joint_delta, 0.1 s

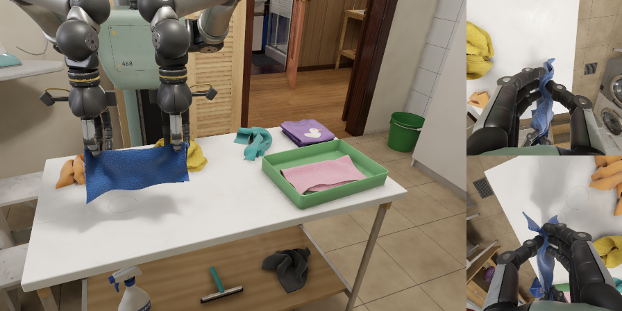R joints 125 6 -124 68 -74 38 -31, 646 -94 990, 9 0 -100, -100 3 -9, 5, tips 0 -9 143, 23 7 145, 0 13 147, -23 9 146. L joints 125 7 -124 68 -73 39 -34, 649 86 992, 9 -1 -100, 100 -2 9, 6, tips 0 10 143, 23 -7 145, 0 -13 146, -23 -9 146. Torso joints 604. Base. Camera 1349 76 1374, -84 18 -51, 19 98 3

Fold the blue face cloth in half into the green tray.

R500497500498499501500495t500509496i500498499m500492498r500497498 L500503500502501499500494t500491496i500502499m500508497r500504499 B496536513
